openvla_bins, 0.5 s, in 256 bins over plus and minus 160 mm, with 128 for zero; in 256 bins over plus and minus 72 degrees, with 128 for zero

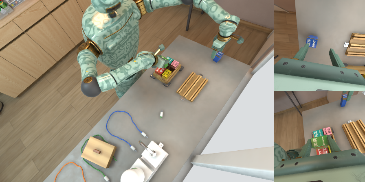R 166 -197 870, 61 -20 77, 71 58 -41, 52. L 514 -244 898, 19 48 86, -75 63 -18, 70. Base. Camera 870, -17 -43 -89

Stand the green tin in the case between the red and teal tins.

134 118 139 128 126 124 101 146 119 128 132 125 130 161 128 128 128
